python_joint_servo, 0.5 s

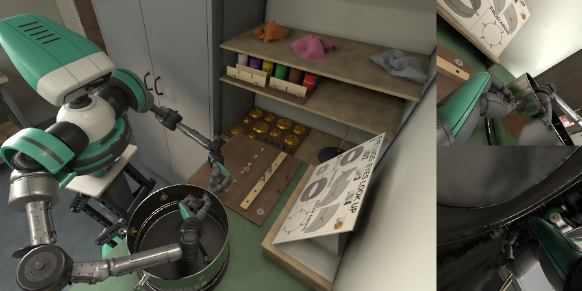R joints 70 50 -83 87 149 -69 148, 458 -42 119, 23 97 0, -81 19 -55, 2, tips 18 34 106, 19 58 108, 7 45 63, -10 43 56, -22 42 51. L joints 20 34 -32 99 118 -35 14, 470 -1 116, -22 -97 1, -97 22 5, 0, tips 15 -40 124, 18 -54 125, 6 -45 63, -10 -43 56, -22 -42 51. Torso joints 347. Base. Camera 652 -504 833, -22 70 -68, 95 30 0
right.servo_j([1.230, 0.866, -1.449, 1.522, 2.606, -1.202, 2.588])
right.gripper.move(0.002)
right.move_thumb(0.018, 0.034, 0.106)
right.move_index(0.019, 0.058, 0.108)
right.move_middle(0.007, 0.045, 0.063)
right.move_ring(-0.010, 0.043, 0.056)
right.move_little(-0.022, 0.042, 0.051)
left.servo_j([0.347, 0.588, -0.565, 1.721, 2.056, -0.607, 0.236])
left.gripper.move(0.000)
left.move_thumb(0.015, -0.040, 0.124)
left.move_index(0.018, -0.054, 0.125)
left.move_middle(0.006, -0.045, 0.063)
left.move_ring(-0.010, -0.043, 0.056)
left.move_little(-0.022, -0.042, 0.051)
torso.move(0.347)
base.move(0.000, 0.000, 0.000)

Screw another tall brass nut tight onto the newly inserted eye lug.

right.servo_j([1.251, 0.961, -1.446, 1.720, 2.360, -0.991, 2.450])
right.gripper.move(0.011)
right.move_thumb(0.018, 0.029, 0.107)
right.move_index(0.018, 0.065, 0.108)
right.move_middle(0.007, 0.044, 0.067)
right.move_ring(-0.010, 0.041, 0.059)
right.move_little(-0.021, 0.040, 0.053)
left.servo_j([0.749, 0.829, -0.959, 1.792, 1.844, -0.658, 1.266])
left.move_thumb(0.018, -0.055, 0.119)
left.move_index(0.019, -0.040, 0.119)
left.move_little(-0.022, -0.042, 0.052)
